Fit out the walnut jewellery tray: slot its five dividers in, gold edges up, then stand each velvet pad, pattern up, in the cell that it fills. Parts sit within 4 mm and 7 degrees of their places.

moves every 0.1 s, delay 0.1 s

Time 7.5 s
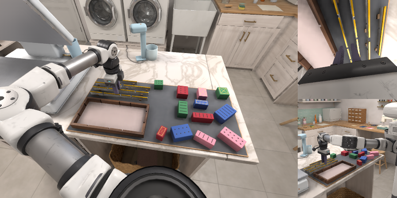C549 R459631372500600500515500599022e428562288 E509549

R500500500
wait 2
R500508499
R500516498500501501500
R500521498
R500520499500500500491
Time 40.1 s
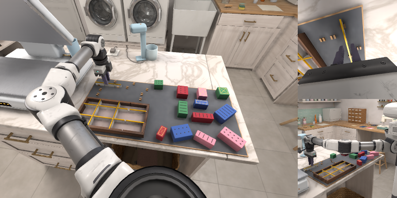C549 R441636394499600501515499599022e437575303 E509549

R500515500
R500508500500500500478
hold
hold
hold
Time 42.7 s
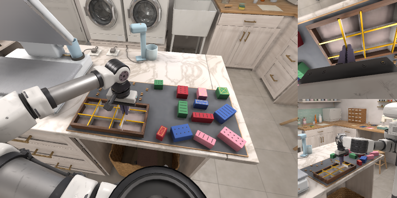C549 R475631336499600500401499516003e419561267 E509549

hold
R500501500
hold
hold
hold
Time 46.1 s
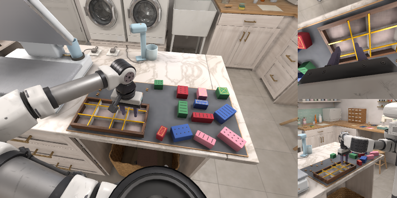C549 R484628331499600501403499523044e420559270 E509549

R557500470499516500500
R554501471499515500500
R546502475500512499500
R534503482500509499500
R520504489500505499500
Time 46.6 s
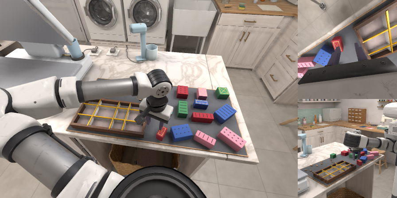C549 R511628318499600501411499546044e428556287 E509549

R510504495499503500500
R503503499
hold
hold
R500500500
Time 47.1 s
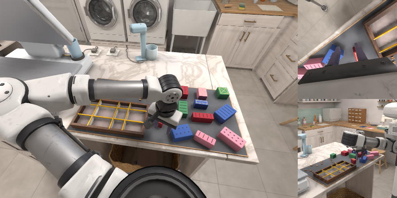C549 R514629316499600500413499550044e430557290 E509549

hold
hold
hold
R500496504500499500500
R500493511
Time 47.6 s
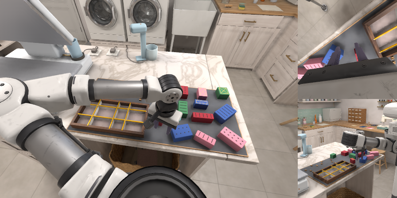C549 R514629316499600500413499549044e430557290 E509549

R500494522500498500500e503504507
R500497530500497500500e506505511
R500500532500497499500
R500502529501497500500
R500503520501498500500
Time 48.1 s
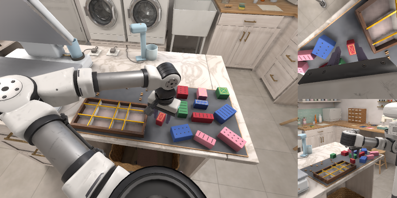C549 R514628330499600500411499545044e432558294 E509549

R500504511
R500503504
R500502501
hold
hold
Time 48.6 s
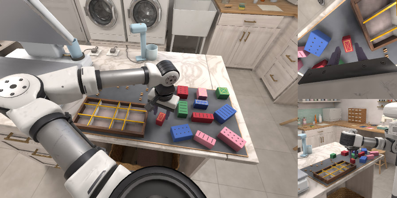C549 R514629333499600500411499545044e433559296 E509549

hold
R500503501
R501506503500499500500
R501510503
R500512502
R500512500
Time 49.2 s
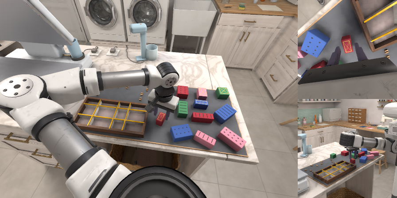C549 R514633334499600500410499544044e433561297 E509549

R500509500500500500474
R500506500
R500503500500500500460
R500501500500500500460
R500501500500500500466
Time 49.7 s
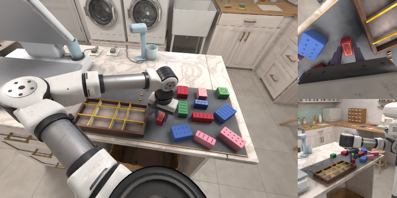C549 R514636334499600500410499544029e434562297 E509549

hold
R500499500
R500495500
R500488500
R499477500500501500500
R497470501500502500500
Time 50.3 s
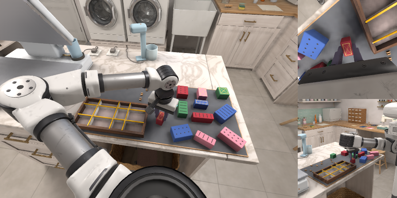C549 R514632334499600500410499544029e433560296 E509549

R491473504500508500500
R482481507500515500500
R469490513500525500500
R458497517500533500500
R450500520500540500500
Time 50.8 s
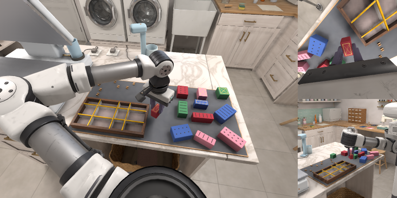C549 R505622338500600501425499567029e428559288 E509549

R447500521500543500500
R447500522500544501500
R448501522500543501500
R455504518500537501500
R465506514501529501500
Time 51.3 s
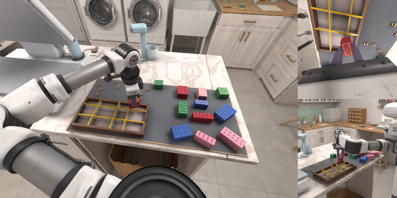C549 R478622348500600500490500600029e421567277 E509549

R478507509501519501500
R488507505500510500500
R495506502500504500500
R499504501
hold
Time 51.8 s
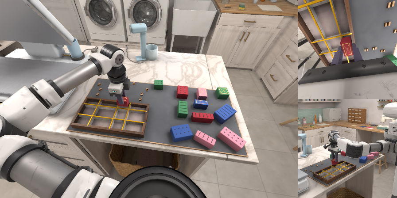C549 R470626351500600500515500599029e420569276 E509549

hold
hold
R500503500
R500506501
R501509501
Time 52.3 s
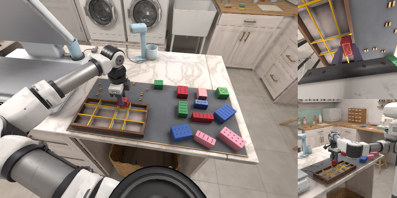C549 R470627352500600500514500599029e420570276 E509549

R501510500
R500514500
R499516500
R500513500
R500507500500501500510
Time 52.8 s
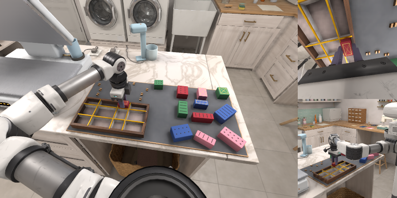C549 R470634352500600500514500599029e420573276 E509549

hold
R500501500500500500500
hold
R500499500
R500493500
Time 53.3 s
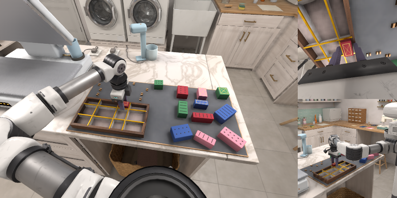C549 R470634352500600500515500599039e420573276 E509549

R501486500500500500505
R504482500
R511483500
R525490501
R540496502
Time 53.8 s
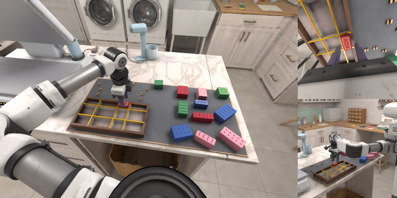C549 R475627352500600500515500599044e422569279 E509549

R555500502e517500534
R565500502e523501541
R569501502500501500500
R570500502
R570500502
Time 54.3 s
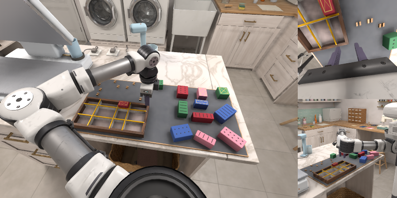C549 R507627353499600500516500599044e434568300 E509549

R570500502
R570500503
R569500503500501499500
R569500502
R568500502
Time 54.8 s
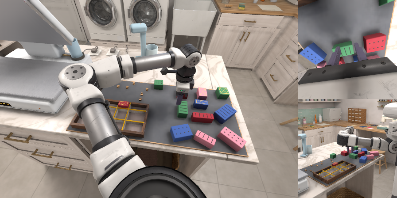C549 R543627355499600500516500599044e459567321 E509549

R561500502
R549501502e544504518
R532503501
R517505501
R506504501
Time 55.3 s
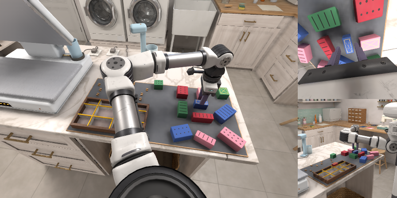C549 R565629356499600500516500599044e479568329 E509549

R502502500
hold
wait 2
R500505500500501500500
R501511500500502500500
R501515500
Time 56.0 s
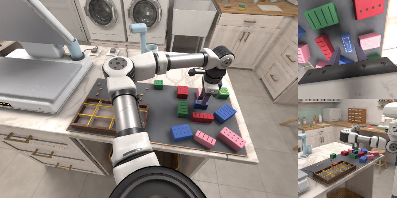C549 R565630356500600500517500599044e479570330 E509549

R500515500500501500474
R500510500
R500505500500500500460
R500502500500500500460
R500501500500500500460
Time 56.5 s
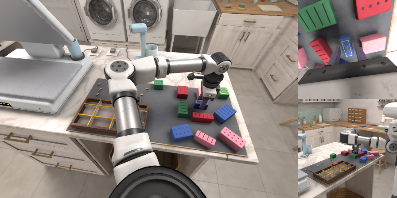C549 R566636356500600500518500598038e479572330 E509549

R500500500500500500469
R500499500
R500494500
R500487500
R499475500
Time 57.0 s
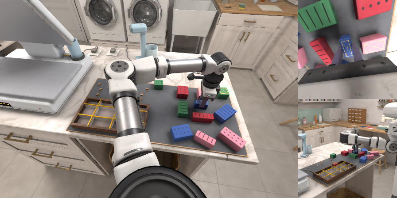C549 R566634356500600500519500598029e479571330 E509549

R498467500
R490470501
R479479501
R463489501
R450496501
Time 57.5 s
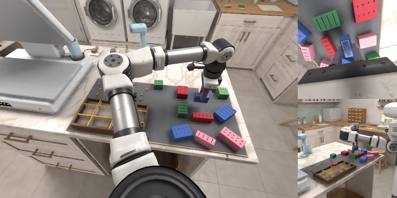C549 R560621356500600501519500598029e472564326 E509549

R440500501
R436500501500499501500
R434500502
R434500502
R434500502e456508464
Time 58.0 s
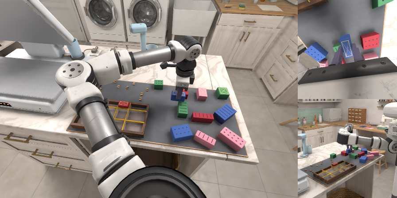C549 R528621356500600501518499598029e446565311 E509549

R434500501e461506463
R434500501500499500500e465505462
R434500502
R434500502
R434500501
